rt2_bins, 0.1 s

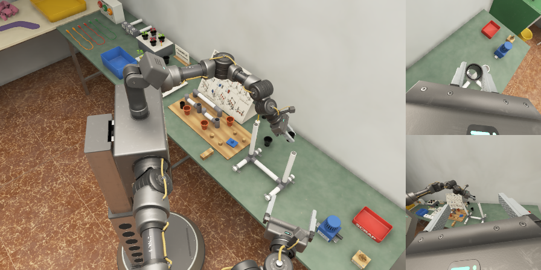R 479 -429 1411, 51 85 -11, 85 -52 -7, 110. L 705 64 1110, 62 -32 -72, -46 -89 0, 32. Base. Camera 149 -856 2294, 10 64 -76, 99 -15 0

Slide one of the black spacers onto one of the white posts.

0 128 128 128 128 128 128 0 129 118 124 127 129 128 194 128 128 128
